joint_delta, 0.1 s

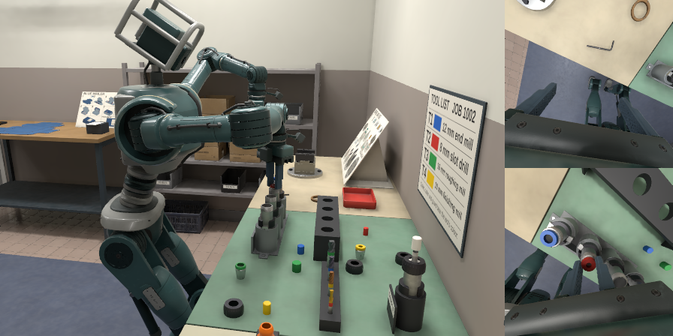R joints 100 37 -96 117 -83 87 41, 381 -111 141, 0 0 -100, 61 -79 0, 24. L joints -27 127 42 126 122 -78 54, 341 239 231, 0 0 -100, 0 -100 0, 110. Torso joints 395. Base. Camera 286 -1251 512, 2 96 -27, 100 -3 0

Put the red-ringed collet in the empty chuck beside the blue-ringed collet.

R500501500501500500495511 B500500500
